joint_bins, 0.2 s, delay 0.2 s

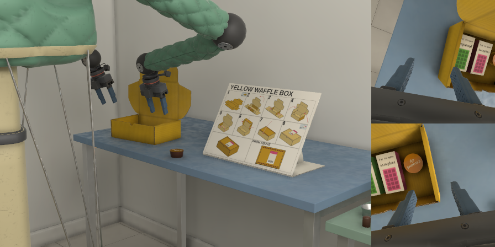R joints 67 2 -108 98 44 -74 -96, 552 288 143, 29 13 -95, 41 -91 0, 60. L joints 69 95 -117 122 41 -33 -102, 442 591 152, 35 -3 -94, 40 -90 18, 64. Torso joints 931. Base. Camera -364 -1690 509, 46 87 -19, 88 -47 -1

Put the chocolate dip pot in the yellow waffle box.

130 148 120 147 120 132 132 139 128 128 128 127 128 129 127 148 128 128 128 128
